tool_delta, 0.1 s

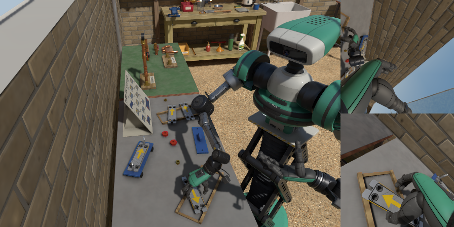R 99 979 736, -2 100 0, -97 -2 -26, 66, tips 15 6 124, 23 87 126, 6 87 125, -10 40 66, -21 39 59. L 337 580 596, -45 -77 46, 84 -54 -8, 96, tips 15 12 123, 21 -106 124, 4 -106 125, -13 -107 122, -28 -104 102. Base. Camera 1028, -1 58 81, 100 2 0

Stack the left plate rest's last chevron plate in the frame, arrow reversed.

R500500500500500500501t500500500i500500500m500500500r500500500l499500500 L500500500 B500500500
